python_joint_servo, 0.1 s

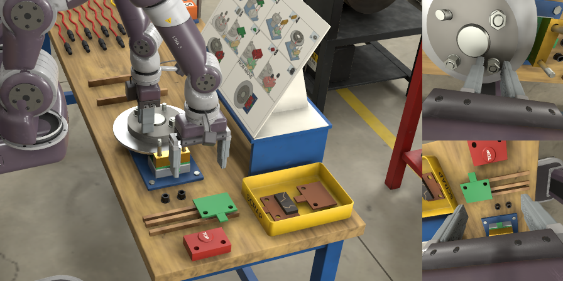R joints 16 6 45 100 0 29 -104, 374 -280 161, 0 0 -100, -100 4 0, 94. L joints -36 25 37 96 0 22 -152, 351 -18 101, 0 0 -100, -14 -99 0, 31. Torso joints 751. Base. Camera -112 -1325 1070, 35 72 -59, 91 -40 6
right.servo_j([0.281, 0.107, 0.785, 1.737, 0.004, 0.510, -1.813])
right.gripper.move(0.094)
left.servo_j([-0.620, 0.431, 0.644, 1.684, -0.007, 0.384, -2.654])
left.gripper.move(0.031)
torso.move(0.751)
base.move(0.000, 0.000, 0.000)

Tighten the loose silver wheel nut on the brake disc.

left.servo_j([-0.619, 0.432, 0.643, 1.681, -0.002, 0.388, -2.187])
